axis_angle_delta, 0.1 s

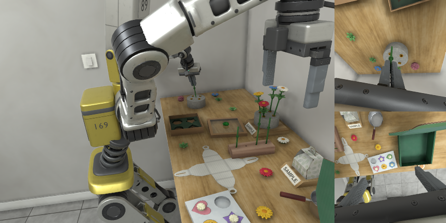R 323 -461 1243, 0 0 -100, 0 -100 0, 110. L 402 382 977, 29 25 -93, -80 59 -9, 4. Base. Camera 26 -832 1418, 16 89 -43, 97 -21 -9

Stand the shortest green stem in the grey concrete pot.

right position: 0.0 0.0 0.0
left position: -0.8 4.8 -1.2; rotation: 0.02 -0.25 0.97 5.7; gripper: 0.0
base: 0.0 0.0 0.0
